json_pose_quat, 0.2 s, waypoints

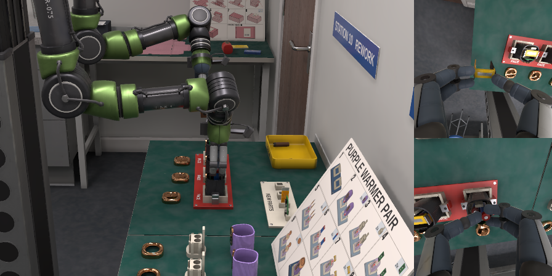R 436 -108 78, -2 -10 -99, 2 -99 10, 3, tips 0 -9 129, 12 10 130, -12 11 130. L 395 247 155, 5 -3 -100, 5 -100 3, 26, tips 0 22 130, 12 -21 131, -12 -21 130. Base. Camera 410 -1378 706, 0 92 -39, 100 1 1
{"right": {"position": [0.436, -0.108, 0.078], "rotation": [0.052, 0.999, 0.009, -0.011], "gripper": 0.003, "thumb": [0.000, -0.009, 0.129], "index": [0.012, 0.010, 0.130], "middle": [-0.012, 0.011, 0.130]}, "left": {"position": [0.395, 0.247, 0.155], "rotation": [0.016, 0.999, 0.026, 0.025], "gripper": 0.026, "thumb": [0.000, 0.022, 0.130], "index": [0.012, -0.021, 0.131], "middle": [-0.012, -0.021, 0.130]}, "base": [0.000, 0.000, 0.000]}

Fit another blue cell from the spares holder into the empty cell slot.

{"right": {"position": [0.437, -0.108, 0.075], "rotation": [0.052, 0.999, 0.008, -0.011], "gripper": 0.000, "thumb": [0.000, -0.005, 0.126], "index": [0.012, 0.007, 0.129], "middle": [-0.012, 0.007, 0.129]}, "left": {"position": [0.395, 0.247, 0.154], "rotation": [0.016, 0.999, 0.025, 0.024], "gripper": 0.012, "thumb": [0.000, -0.001, 0.114], "index": [0.012, -0.002, 0.121], "middle": [-0.012, -0.002, 0.120]}}
